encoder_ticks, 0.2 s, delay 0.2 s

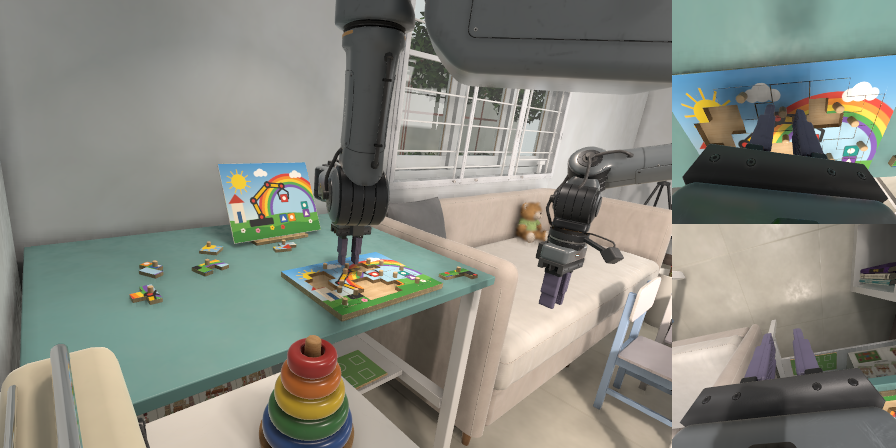R joints 47 35 -91 108 -73 -41 103, 290 -135 72, 0 0 -100, -81 59 0, 28. L joints -2 -2 27 92 -65 -91 -103, 371 333 43, 0 0 -100, 64 -77 0, 28. Torso joints 518. Base. Camera -552 104 408, 92 27 -27, 30 -95 8
2588,2450,1010,3276,1214,1587,3219,28,2030,2028,2361,3099,1309,1016,877,28,518,0,0,2048

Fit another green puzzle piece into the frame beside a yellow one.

2588,2450,1010,3276,1214,1587,3219,28,2064,1981,2306,3114,1315,952,905,28,518,0,0,2048
